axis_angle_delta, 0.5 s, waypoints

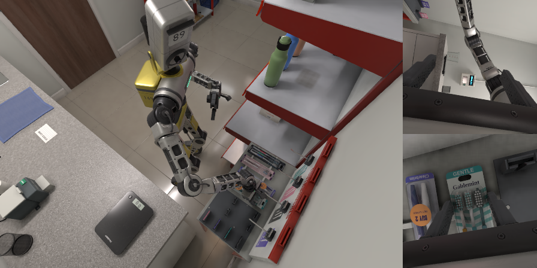R 526 -351 758, 40 -18 -90, -42 -91 0, 59. L 224 12 989, 9 -99 12, -1 12 99, 110. Base. Camera 346 -629 1843, -15 49 -86, 97 22 -5

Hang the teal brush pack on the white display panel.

right position: -0.7 0.8 3.2; rotation: -0.42 -0.90 -0.08 6.2; gripper: 5.7
left position: 0.0 0.0 0.0
base: 0.0 0.0 0.0
